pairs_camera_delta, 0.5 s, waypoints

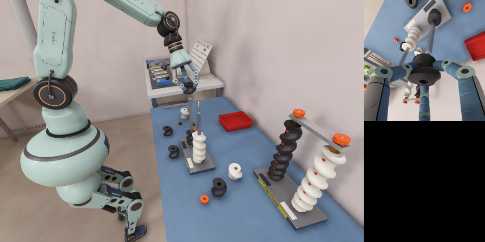R 30 -149 708, 34 91 24, 82 -41 40, 34, tips 0 -22 146, 22 13 146, -23 14 146. Base. Camera 619, -7 -83 -56

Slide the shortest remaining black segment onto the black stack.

position x=+4 y=+36 z=+25 rotation rx=+0.1 ry=-0.1 rz=-0.1 grip=-15 thumb thumb_x=+0 thumb_y=+4 thumb_z=-2 index index_x=-12 index_y=-4 index_z=-5 middle middle_x=+13 middle_y=-5 middle_z=-6 | base forward=+0 left=+0 turn_left=+0.0
